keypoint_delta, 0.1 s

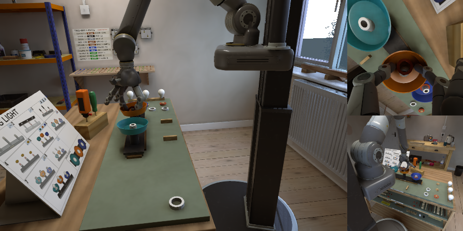R -200 324 974, 0 100 0, -83 0 55, 49, tips 0 -38 176, 30 125 157, 0 35 178, -30 125 157. Base. Camera 476, -1 35 94, 100 3 0

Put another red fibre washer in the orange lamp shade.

R499502499493500505510500494t500505500i500500500m500496500r500501500 B500500500
